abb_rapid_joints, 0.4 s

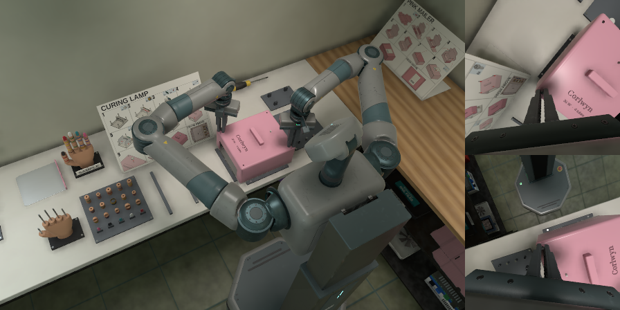R joints 97 35 -88 141 -82 90 -47, 381 -130 126, 0 0 -100, 46 89 0, 7. L joints 97 27 -93 105 -84 89 35, 572 86 124, 0 0 -100, -68 -73 0, 8. Torso joints 626. Base. Camera -354 589 1464, 49 -30 -82, -47 -88 4
T_ROB_R: MoveAbsJ [96.5,35.5,-87.9,141.1,-82.3,89.9,-47.0], vmax, fine, tool0;
T_ROB_R: g_MoveTo 7.5;
T_ROB_L: MoveAbsJ [97.3,27.4,-93.1,105.1,-83.9,88.6,34.7], vmax, fine, tool0;
T_ROB_L: g_MoveTo 7.8;
Set_torso [625.8];
Set_base [0.0,0.0,0.0];

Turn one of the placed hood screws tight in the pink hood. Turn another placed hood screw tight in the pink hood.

T_ROB_R: MoveAbsJ [96.8,35.8,-88.4,141.2,-82.4,89.1,-36.5], vmax, fine, tool0;
T_ROB_R: g_MoveTo 0.3;
T_ROB_L: MoveAbsJ [95.6,27.5,-90.9,105.4,-84.9,89.8,-22.2], vmax, fine, tool0;
T_ROB_L: g_MoveTo 0.0;
Set_torso [627.0];
Set_base [0.0,-0.1,0.0];
